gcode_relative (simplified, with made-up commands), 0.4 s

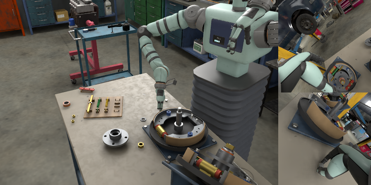R 347 -165 12, 0 0 -100, 78 63 0, 3, tips 13 28 104, 13 50 105, 5 37 58. L 444 280 528, 0 0 -100, -100 0 0, 81, tips 13 10 103, 18 -89 104, 3 -90 105. Base. Camera 1151 668 814, -53 -68 -51, -77 63 -3

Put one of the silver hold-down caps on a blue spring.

T1 G91 G1 X0.9 Y0.1 Z12.7 A0.0 B0.0 C0.0 S0.0
T1 M100 (middle) 0.1 0.2 -3.6
